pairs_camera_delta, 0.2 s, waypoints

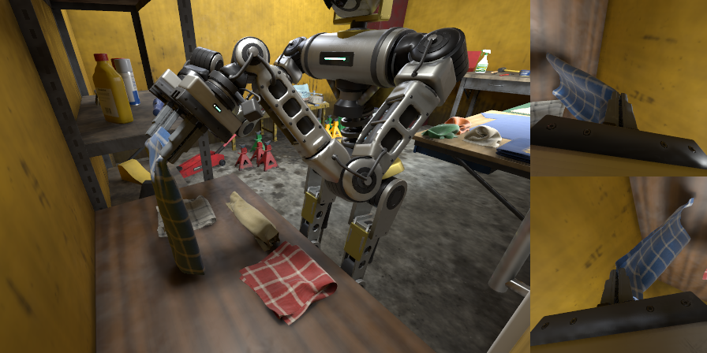R -223 -86 507, -43 83 -35, 64 55 53, 3. L -158 -38 420, -63 77 -7, -55 -51 -66, 3. Base. Camera 1269, -2 -89 -46

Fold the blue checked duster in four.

R: position x=-1 y=+1 z=+2 rotation rx=+0.7 ry=+0.1 rz=+0.5 grip=-3 | L: position x=+1 y=+1 z=-1 rotation rx=+0.0 ry=-0.4 rz=-0.2 grip=-2 | base forward=+0 left=+0 turn_left=+0.0
